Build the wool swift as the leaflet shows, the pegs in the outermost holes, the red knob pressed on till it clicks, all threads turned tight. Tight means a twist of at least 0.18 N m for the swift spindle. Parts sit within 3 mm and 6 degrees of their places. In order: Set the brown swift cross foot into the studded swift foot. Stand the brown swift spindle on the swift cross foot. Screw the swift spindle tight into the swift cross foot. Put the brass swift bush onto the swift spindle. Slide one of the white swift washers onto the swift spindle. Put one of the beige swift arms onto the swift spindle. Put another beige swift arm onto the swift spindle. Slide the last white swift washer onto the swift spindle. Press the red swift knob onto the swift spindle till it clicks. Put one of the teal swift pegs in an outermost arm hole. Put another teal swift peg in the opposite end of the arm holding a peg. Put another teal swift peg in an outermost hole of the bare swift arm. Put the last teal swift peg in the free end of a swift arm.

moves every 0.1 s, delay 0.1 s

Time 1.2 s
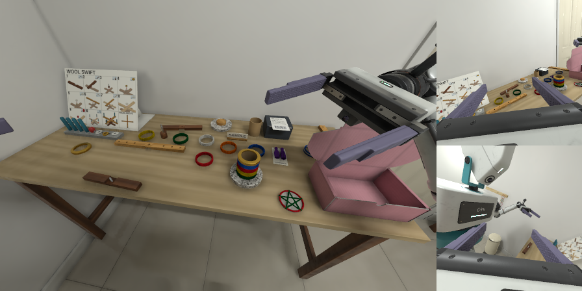C539 R527528297406511467465479591128e611571268 L394532317556511582583505444128e374577210 E504539

hold
R500497500 L500497500
R500490500e500491500 L500490500e500491500
R500482500e500482500 L500482500e500482500
R500477499e500478500 L500477500e499477500
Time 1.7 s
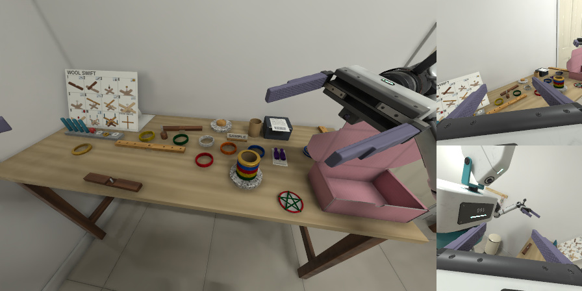C539 R527527297406511467465479591128e611571269 L394532317556511582583505444128e374577210 E504539

R500476500e500478501 L500476500e498477501
R500478500e500479501 L500478500e499479501
R500483500e500481499 L500482500e501482500
R500490500e500486497 L500489500e503486498
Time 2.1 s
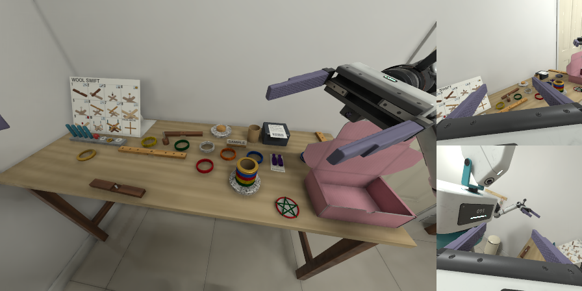C539 R527526297406511467465479591128e611570269 L394531317556511582583505444128e373576210 E504539

hold
R500500500
hold
hold
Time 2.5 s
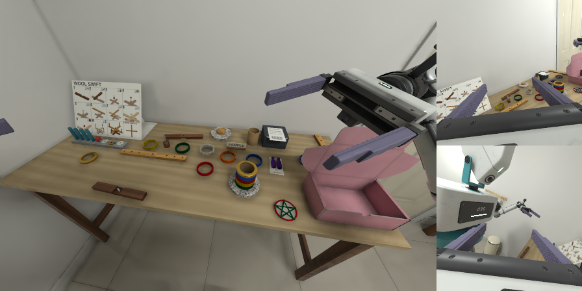C539 R527528297406511467465479591128e611571268 L394533317556511582583505444128e374577210 E504539

hold
B499500503
B496500513
B492500528
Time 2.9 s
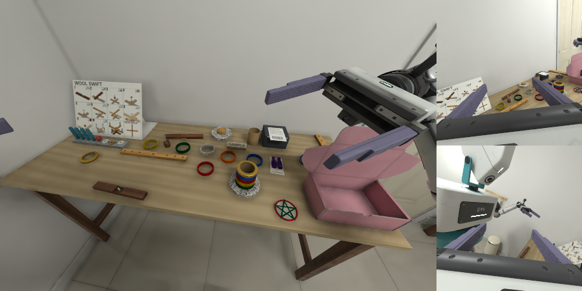C539 R527528297406511467465479591128e611571268 L394532317556511582583505444128e374577209 E504539

L499500498 B487500542
B483499554
R499500500 L499500499 B481499563
R499500500 L499499499 B479498568
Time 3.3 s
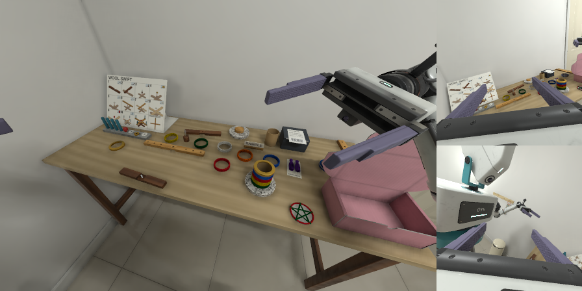C539 R527528298406511467465479591128e611571268 L394533317556511582583505444128e374577210 E504539

B478498571
B478499571
B480499568
B482499561
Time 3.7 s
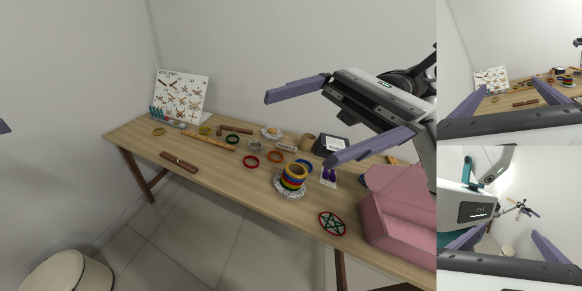C539 R527528298406511466465479591128e611571269 L393532317555511583583505444128e374577210 E504539

B485499552
B488499540
L501501501 B492500526
R501500500 B497500512
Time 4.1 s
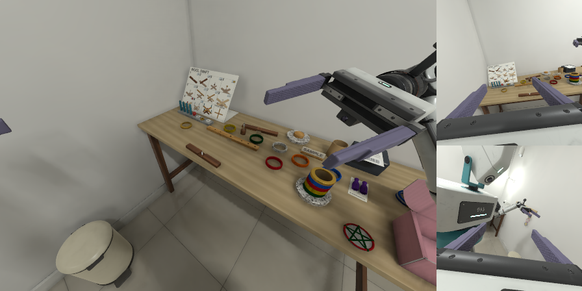C539 R527528298406511466465479591128e611571269 L394532317556511583583505444128e374577210 E504539

R502500500 L502500502 B505500508
B516500516
R500501502 L500501502 B529501530
B541502543
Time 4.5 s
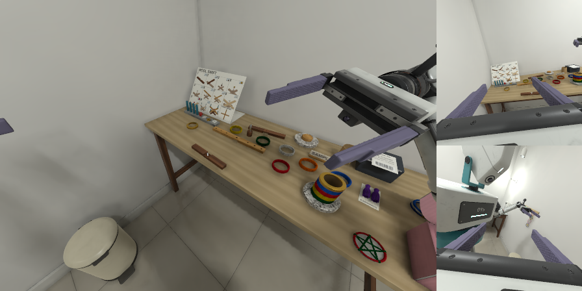C539 R527528297406511467465479591128e611571269 L394532317555511583583505444128e374577210 E504539

L498501501 B551502554
R499500501 B558503561
B561504564
B561504565
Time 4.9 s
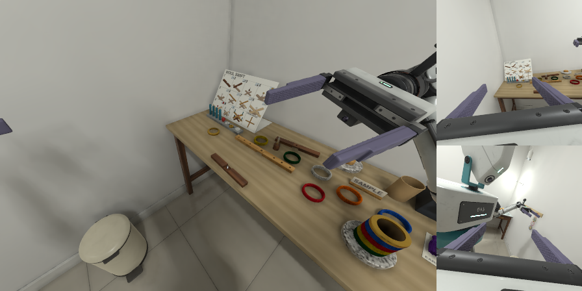C539 R527528297406511467465479591128e611571268 L394532317555511583583505444128e374577209 E504539

B558503562
B552503556
B544502547
B534501536
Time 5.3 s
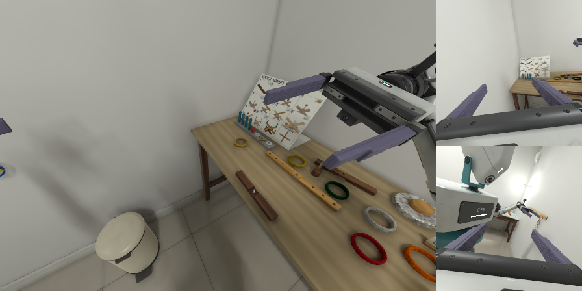C539 R527528297406511466465480591128e611571268 L394533317555511582583505444128e374577209 E504539

B521501523
R501499499 L501499499
R501499498 L501499499
hold
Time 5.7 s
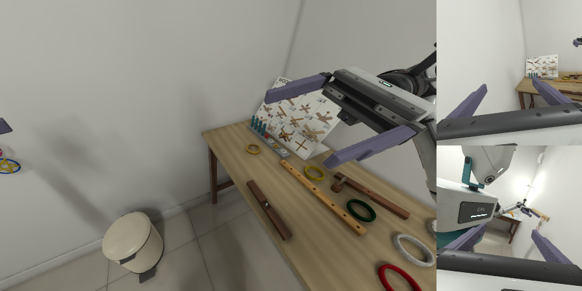C539 R527528297406511466465479591128e611571269 L394532317556511582583505444128e374577210 E504539

hold
hold
hold
hold
hold
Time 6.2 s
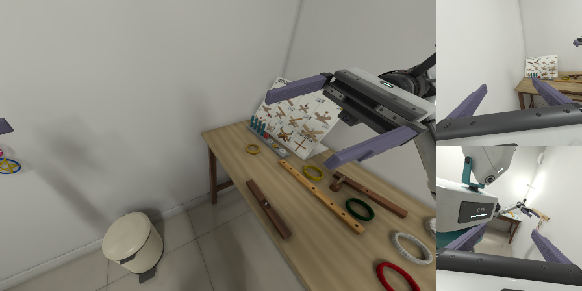C539 R527528297406511467465479591128e611571268 L394532317556511582583505444128e374577210 E504539

E492502
E468507
E435514
E406520
E392523
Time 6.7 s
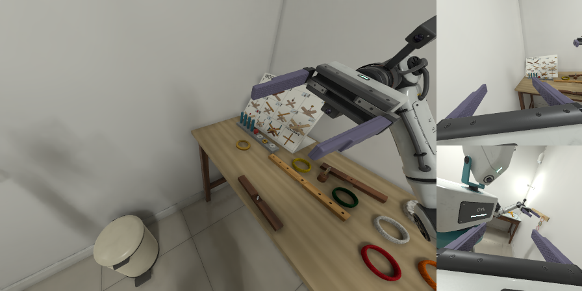C541 R516527302413511452450479584128e603570287 L381532299541511591591505458128e379576190 E494541

E398522
E423516
hold
hold
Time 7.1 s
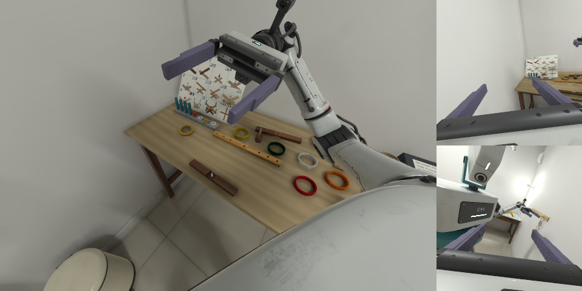C546 R486525303440511421421479558128e572569324 L363530247502511599600505498128e405574146 E471546

hold
hold
hold
hold
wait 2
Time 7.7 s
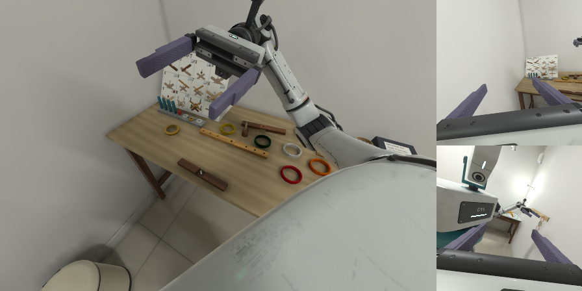C546 R483525303443511419419479554128e568569327 L363530242498511599600505502128e409574142 E468547

L499500501
L498500504500499502500
L496500506501498504500
L495501509501498505500
L494500511502497506500e497505506
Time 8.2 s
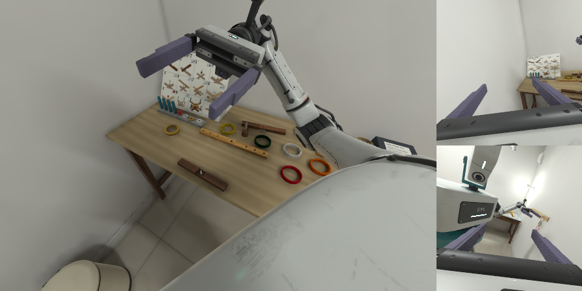C546 R483525303443511419419479554128e568569327 L361530244495510599599510504128e408575143 E468547

L493500514502497507500e496507508
L492499516502496509500e496506509
L492497518503496511500e496506509
L493495520504496513500e495507510
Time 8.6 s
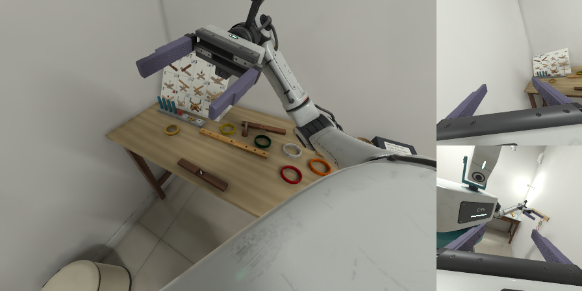C546 R483525303443511419419479554128e568569327 L358530251489505599597523510128e406578147 E468547

L495493523504495514500e494508511
L497490524505495516500e494507512
L500486525506495519500e494507514
L503482526506494521500e493507515
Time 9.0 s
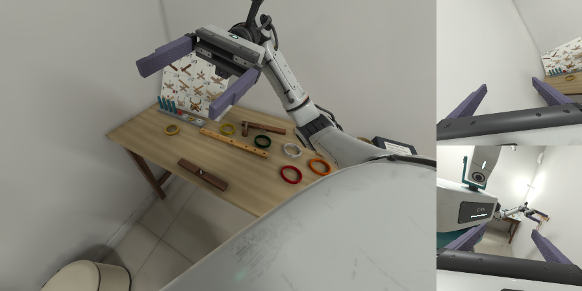C546 R483525303443511419419479554128e568569327 L357525262482493598587545519128e404580152 E468547

L507479526507494523500e492507516
L511475525508494526500e492507517
L515473524508493529500e491506518
L518473521507491531500e492505518
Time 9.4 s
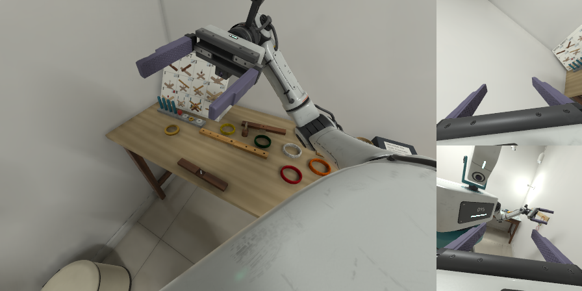C546 R483525303443511419419479554128e568568327 L362514273479474594561572534128e400583160 E468547

L519475518506490533500e492504516
L520478516505489534500e493502514
L520482514504488534500e494501512
L521486513503487535500e495500510
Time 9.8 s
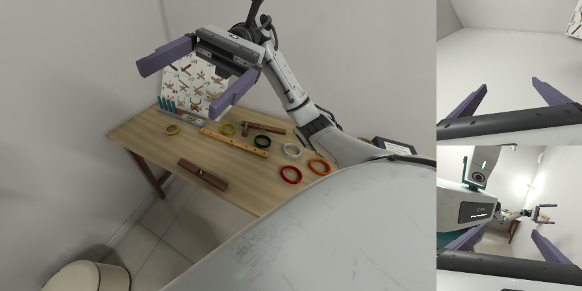C546 R483525303443511419419479554128e568569327 L370505280481456588512588547128e397584167 E468547

L522490512502486536500e494499509
L524493512501485537500e494499508
L526497513501485538500e495498507
L530499513501485539500e495498507
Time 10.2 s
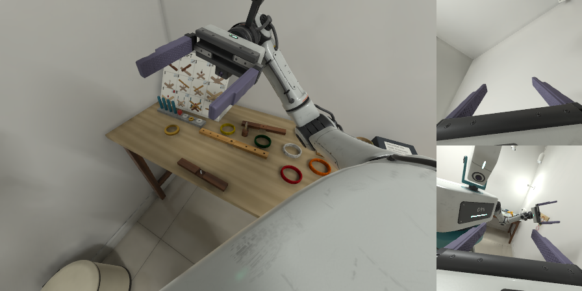C546 R483525303443511419419479554128e568568327 L381501286491445583453575545128e395584171 E468547

L534503514501485540500e495498507
L539506514502486541500e495497506
L543510514502487541500e495497506
L546515514503488542500e495497506
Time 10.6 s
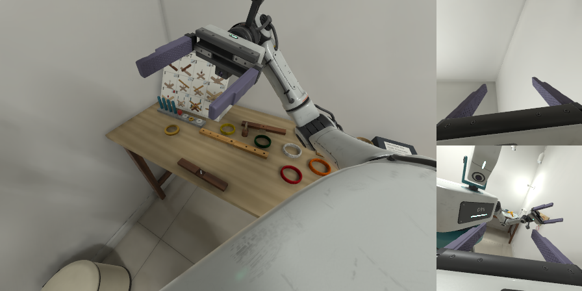C546 R483525303443511419419479554128e568568327 L398504292509441580410530531128e393584175 E468547

L550519514504490543500e495497507
L552525513504492544500e495496507
L554530511505493544500e495496507
L554534510506495544500e494495508
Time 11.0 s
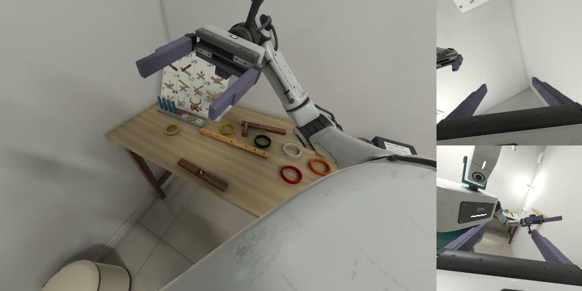C546 R483525303443511419419479554128e568569327 L421514297535449579408464517128e391584178 E468547

L556537507507499544500e493495509
L556541504507502543500e492494511
L555544501507504542500e491493513
L552547498506507542500e491492516
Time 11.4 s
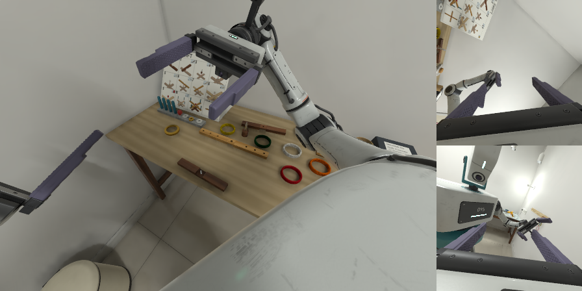C546 R483525303443511419419479554128e568568327 L446532299562472573450414510128e389582183 E468547

L547551495505510541500e490489519
L539554493503512541500e489487521
L528555493500511540500e488485523
L515555494498509539500e488483524
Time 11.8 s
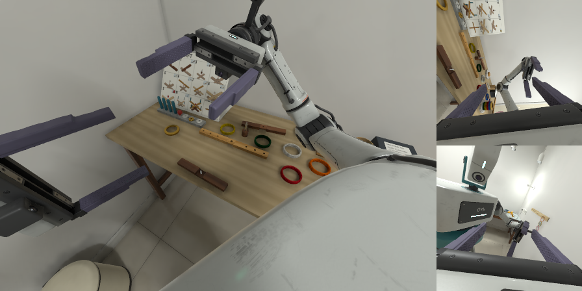C546 R483525303443511419419479554128e568569327 L463555297578513561511401507128e384577192 E468547

L501552497498507538500e489482523
L488547500497504536500e490481521
L478541502497501534500
L470534504498499532500
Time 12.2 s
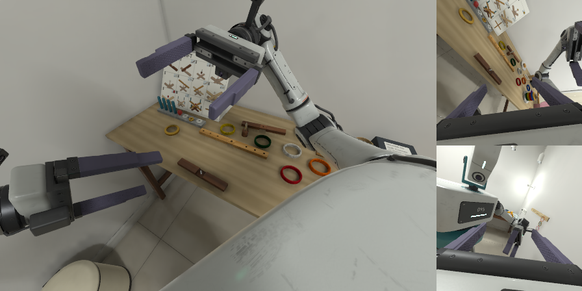C546 R483525303443511419419479554128e568569327 L459576296563555555562422508128e380569201 E468547

L463526506498497530500
L459519507498495528500e494481515
L458512507499494527500e494480513
L458506507500493525500e495482511
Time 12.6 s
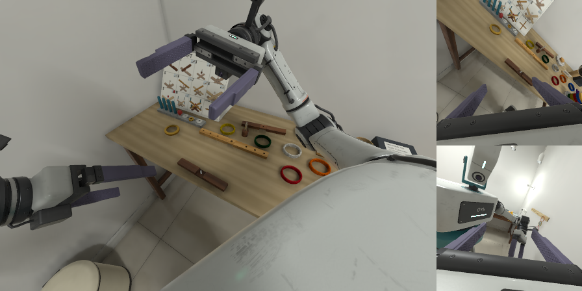C546 R483525303443511419419479554128e568569327 L442585299530577556588455514128e378561207 E468547

L460500506501493522500e496484509
L462496505501493519500e497486508
L465493505501493517500e498487508
L470491504501493514500e498488506
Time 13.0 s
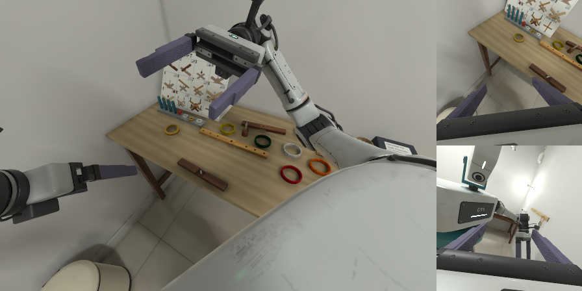C546 R483525303443511419419479554128e568568327 L425584302500580559596483524128e376555211 E468547

L474491503502494512500e499490504
L479492502502495510500e498492502
L484493501501496508500
L488494500501497506500
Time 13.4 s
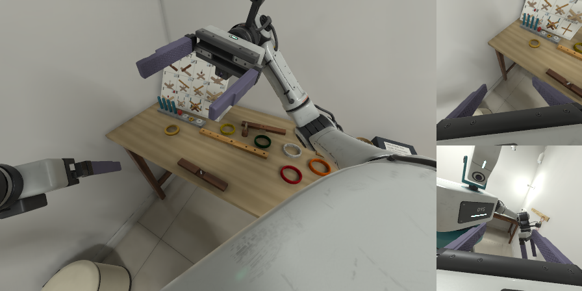C546 R483525303443511419419479554128e568569327 L415580303483578561595497531128e376551212 E468547

L493496501501498503500
L497499500500499501500
hold
hold
hold
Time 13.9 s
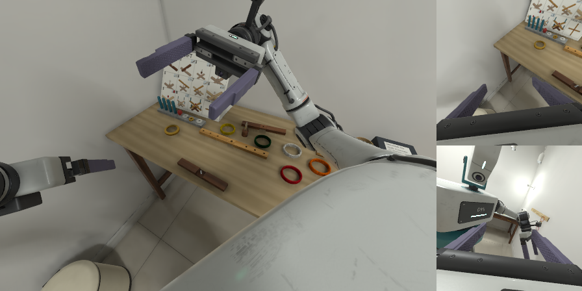C546 R483525303443511419419479554128e568569327 L413579303479577561595500533128e376551213 E468547

R506508509502504498460
R512516519503508496460
R519523529505512494460
R522529535506515493460
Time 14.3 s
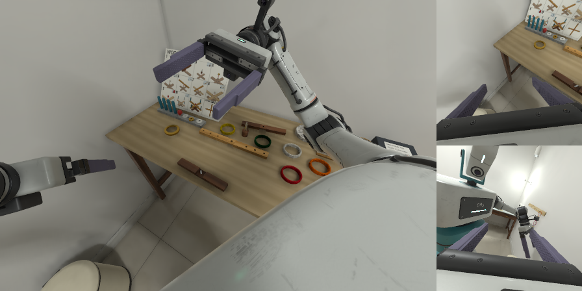C546 R488532310435518426424481562096e577568325 L413579303479577561595500533128e376551213 E468547

R524531538506516492460
R524531539505516491460
R525531539505516490460
R525531539504516490460
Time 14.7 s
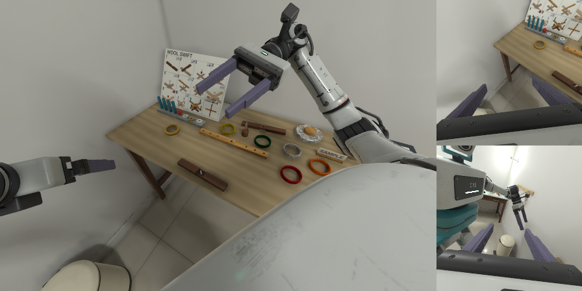C546 R499545327422532446439485578088e594565318 L413579303479577561595500532128e376551212 E468547

R525531539504516490500
R526532539503516490465
R527532538503516490500
R526531538502517490500
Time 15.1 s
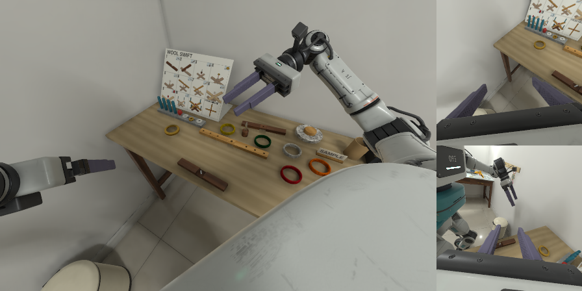C546 R511559344417546467458488590048e606559310 L413579303479577561595500532128e376551213 E468547

R526531539502517489500
R527532538501516489500
R528532538500516490500
R528532537500516490500
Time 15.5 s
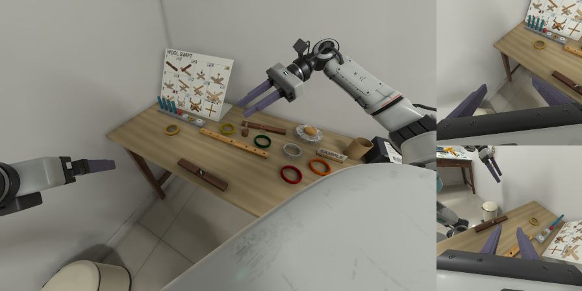C546 R523573361420559488480492598043e612554306 L413579303479577561595500533128e376551213 E468547

R527533537499516489500
R527534537499515490500
R527534536499515490500
R527534535498516490500
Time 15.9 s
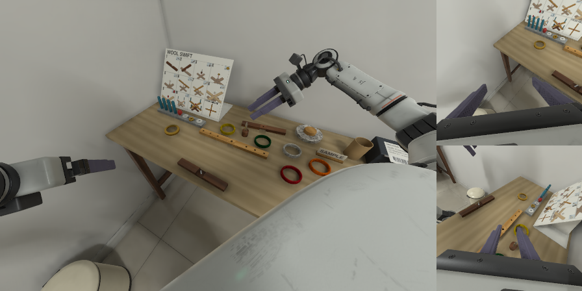C546 R535588377429570505502496600043e613553306 L413579303479577561595500533128e376551213 E468547

R527534534497516491500
R526536533497515491500
R524535531497513492500
R521531527497512493500
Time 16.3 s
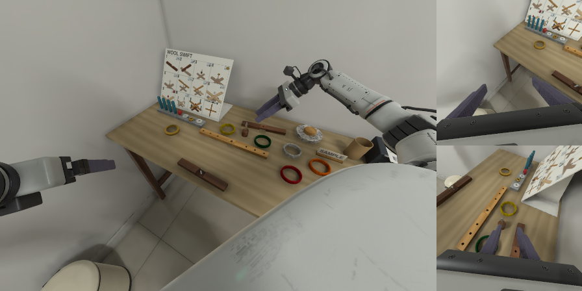C546 R547603391441579515524499597043e608557309 L413579303479577561595500533128e376551213 E468547

R516523519498509494500
R510515512499506496500
R505508507
R503505503500502499500
